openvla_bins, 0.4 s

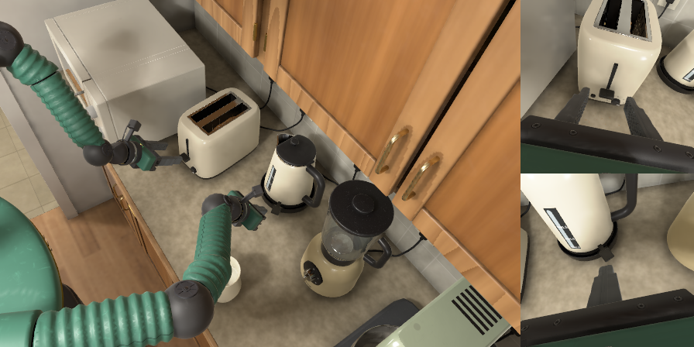R 4 110 1212, 40 11 91, 69 62 -38, 0. L -274 -62 1271, 51 -3 86, 69 61 -38, 60. Camera 2091, 8 -59 -81

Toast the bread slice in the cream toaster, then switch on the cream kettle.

128 128 128 128 128 128 1 108 135 104 128 128 128 139
